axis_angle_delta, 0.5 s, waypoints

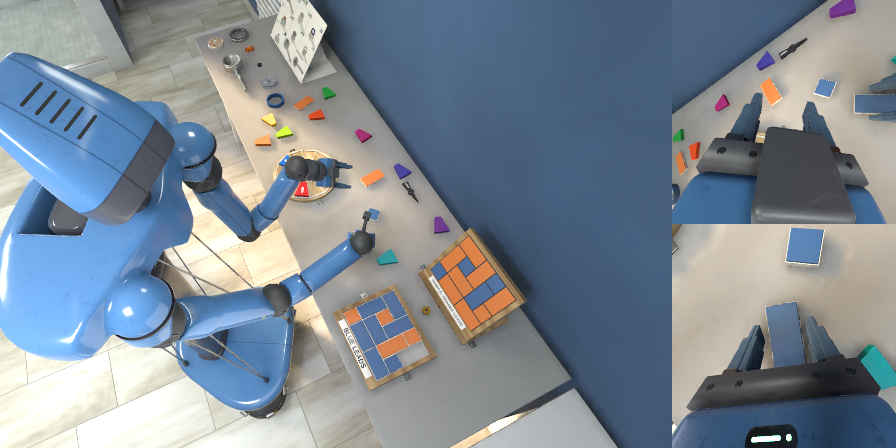R 539 256 845, 0 54 -84, 100 -1 0, 59. L 482 408 1013, 71 34 -62, -3 -86 -50, 59. Base. Camera 514 -481 2178, -4 51 -86, 100 5 -2

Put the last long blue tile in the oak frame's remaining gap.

right position: 0.0 0.0 -0.2; rotation: 0.15 -0.94 -0.30 0.1; gripper: 3.6
left position: 0.0 0.0 0.0
base: 0.0 0.0 0.0
